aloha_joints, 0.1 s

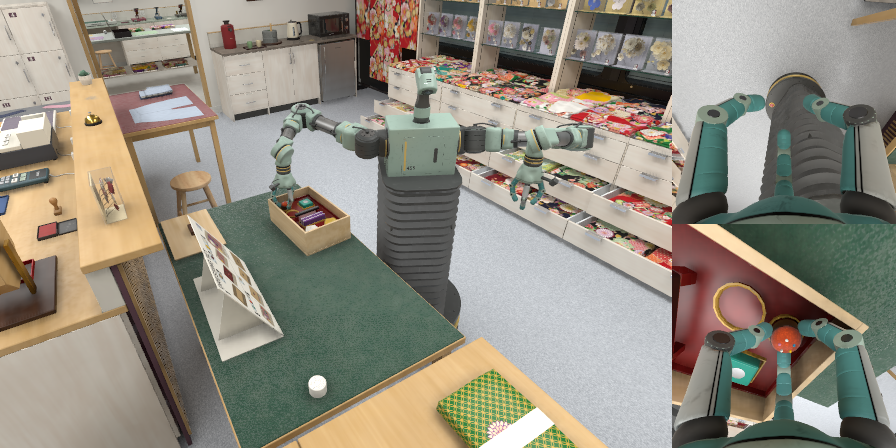R joints 78 135 -90 128 -117 90 -67, 84 -570 85, 4 -4 -100, -83 -55 -1, 33, tips 0 -23 147, 24 13 147, -20 11 147. L joints 108 72 -86 132 -117 127 -11, 330 330 200, 0 1 -100, 89 -46 0, 50, tips 0 33 146, 28 -17 147, -29 -16 146. Torso joints 303. Base. Camera 1620 -316 972, -84 -2 -55, 0 100 -4
[1.880, 1.252, -1.506, 2.299, -2.050, 2.221, -0.188, 0.35, 0.000, 0.033, 0.146, 0.028, -0.017, 0.147, -0.029, -0.016, 0.146, 1.354, 2.361, -1.569, 2.234, -2.039, 1.562, -1.168, 0.23, 0.000, -0.023, 0.147, 0.024, 0.013, 0.147, -0.020, 0.011, 0.147, 0.303, 0.000, 0.000, 0.000]

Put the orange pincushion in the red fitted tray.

[1.880, 1.252, -1.506, 2.299, -2.051, 2.221, -0.188, 0.35, 0.000, 0.034, 0.146, 0.028, -0.017, 0.147, -0.029, -0.017, 0.147, 1.356, 2.360, -1.575, 2.233, -2.043, 1.558, -1.166, 0.13, 0.000, -0.019, 0.145, 0.017, 0.010, 0.145, -0.012, 0.007, 0.144, 0.303, 0.000, 0.000, 0.000]
